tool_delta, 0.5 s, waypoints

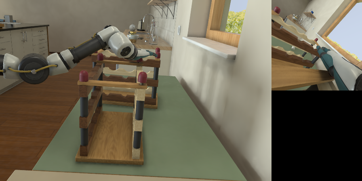R 33 228 979, 25 88 40, 43 -47 77, 30, tips 56 103 75, 27 144 97, 4 153 102, -18 145 98, -40 122 85. Base. Camera 455, 2 32 95, 100 -7 0

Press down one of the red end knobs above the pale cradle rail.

R495508497500502501501t501500500i500499500m500499501r500500500 B500500500
